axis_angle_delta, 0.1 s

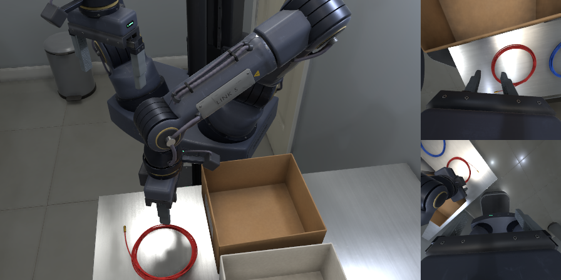R 374 46 304, 0 0 -100, 0 -100 0, 110. L 439 184 61, 0 0 -100, 95 31 0, 45. Camera 826 470 698, -65 -32 -69, -45 89 1

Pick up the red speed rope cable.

right position: 0.0 0.0 0.0; rotation: 0.78 -0.62 -0.03 0.1
left position: 0.0 -0.1 -1.5; rotation: -0.15 -0.70 -0.70 0.3
